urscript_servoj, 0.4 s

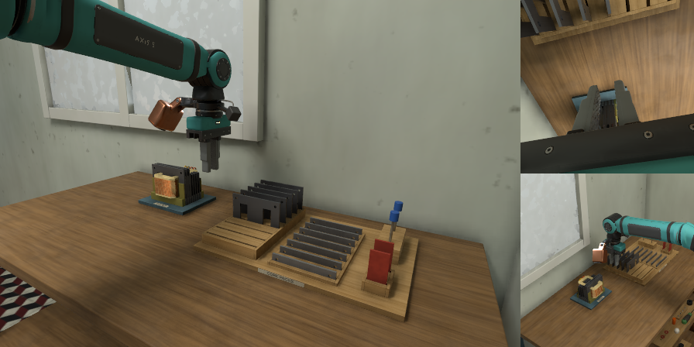R joints 26 11 88 1 80 -93, 704 -309 139, 0 1 -100, -92 40 0, 20. Camera -12 -509 324, 96 10 -27, 11 -99 1
servoj([0.4509, 0.1991, 1.5416, 0.0094, 1.3975, -1.6164])
rq_move(208)

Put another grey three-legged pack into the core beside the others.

servoj([0.6009, 0.1913, 1.5627, 0.0025, 1.3857, -1.7638])
